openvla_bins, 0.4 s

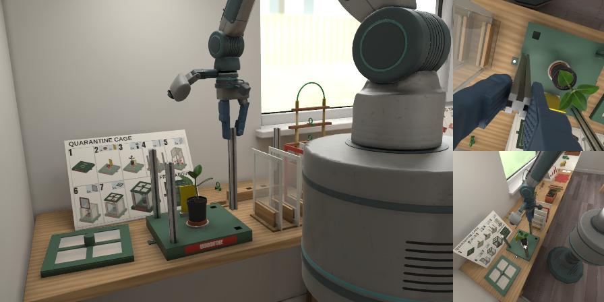R 6 -47 1066, 3 97 22, -92 11 -38, 19. Base. Camera 477, -3 -98 -21

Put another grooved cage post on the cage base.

136 154 96 128 125 128 1 128 128 128
